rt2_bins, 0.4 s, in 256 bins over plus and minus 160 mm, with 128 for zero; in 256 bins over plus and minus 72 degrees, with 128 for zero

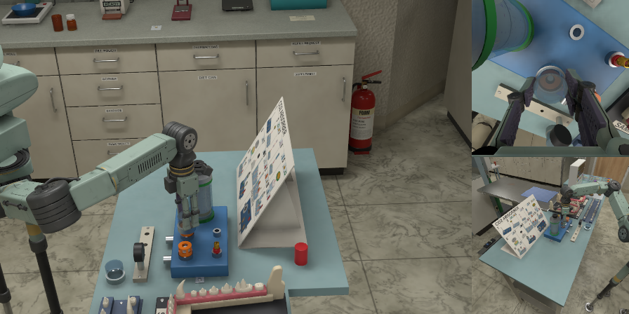R 632 213 104, 0 0 -100, 87 -50 0, 44. Base. Camera 1444 -910 1090, -43 75 -50, 87 49 -3

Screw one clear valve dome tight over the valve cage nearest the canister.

0 128 128 120 128 128 128 169 128 128 128
